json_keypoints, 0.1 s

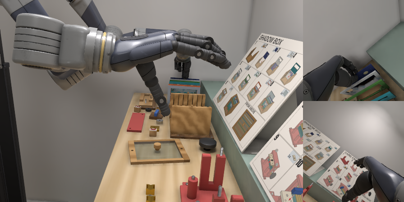R 528 -403 293, 70 12 -71, 70 12 71, 96, tips 15 -12 123, 21 106 124, 4 106 125, -13 107 122, -28 104 102. L 582 440 107, 1 11 -99, -8 -99 -11, 0, tips 15 -41 124, 24 -55 125, 6 -54 125, -10 -40 64, -21 -39 58. Base. Camera 484 -836 406, -4 95 -31, 100 6 3
{"right": {"points": [444.1, -418.3, 377.8, 487.4, -410.5, 251.9, 568.1, -396.2, 334.0], "thumb": [15.0, -12.1, 123.1], "index": [21.1, 105.7, 124.2], "middle": [4.0, 106.3, 125.3], "ring": [-12.5, 106.7, 121.6], "little": [-28.1, 104.4, 102.2]}, "left": {"points": [581.7, 426.2, 226.7, 581.6, 429.8, 106.4, 583.2, 449.6, 108.6], "thumb": [15.3, -40.7, 124.3], "index": [23.7, -54.6, 125.0], "middle": [6.3, -54.2, 125.3], "ring": [-9.9, -40.1, 64.1], "little": [-21.3, -39.1, 58.0]}, "base": [0.0, 0.0, 0.000]}

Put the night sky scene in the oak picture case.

{"right": {"points": [443.9, -418.4, 377.9, 487.1, -410.5, 252.1, 567.9, -396.3, 334.2], "ring": [-12.6, 106.7, 121.6]}, "left": {"points": [581.9, 426.2, 227.9, 581.8, 429.7, 107.5, 583.5, 449.6, 109.7], "thumb": [16.2, -53.6, 119.2], "index": [22.5, -48.5, 123.3], "middle": [6.1, -47.2, 122.5], "ring": [-9.9, -40.1, 61.1], "little": [-20.3, -40.1, 55.0]}, "base": [-0.1, 0.0, 0.000]}
